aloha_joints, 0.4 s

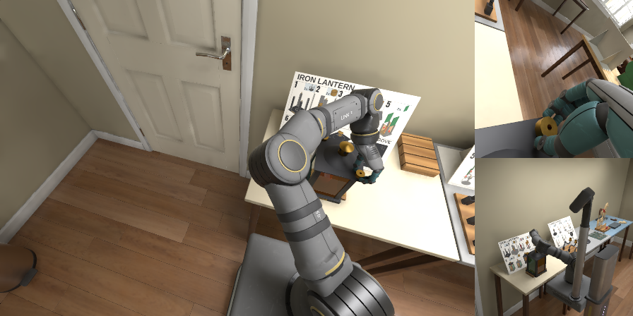R joints 128 -64 98 96 28 90 106, 413 -81 196, 0 0 -100, -79 -61 0, 21, tips 11 21 105, 20 55 105, 5 55 105. Torso joints 568. Base. Head 16 56. Camera 8 179 748, 54 15 -83, 28 -96 0
[2.229, -1.110, 1.710, 1.675, 0.493, 1.564, 1.852, 0.26, 0.011, 0.021, 0.105, 0.020, 0.055, 0.105, 0.005, 0.055, 0.105, 0.568, 0.000, 0.000, 0.000, 0.280, 0.978]

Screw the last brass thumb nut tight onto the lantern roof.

[2.274, -1.124, 1.715, 1.630, 0.522, 1.635, 1.913, 0.37, 0.013, 0.016, 0.105, 0.020, 0.061, 0.105, 0.005, 0.061, 0.105, 0.568, 0.000, 0.000, 0.000, 0.279, 0.978]
